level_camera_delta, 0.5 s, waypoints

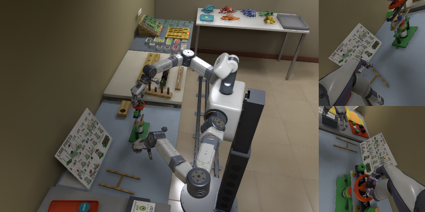R -122 1035 1368, -3 100 3, -75 0 -66, 15, tips 15 29 125, 24 60 125, 6 59 125, -10 43 56, -22 42 51. L -74 1105 975, 0 100 0, 82 0 -57, 96, tips 15 10 124, 24 -100 126, 7 -104 125, -10 -40 66, -22 -39 59. Base. Camera 2088, 1 62 79, 100 -2 0

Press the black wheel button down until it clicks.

R500489500498500500519t500493500i500510500m500513500r500498505l501497505 L500500500t500500500i500496499m500500500r500500499l500500500 B500500500
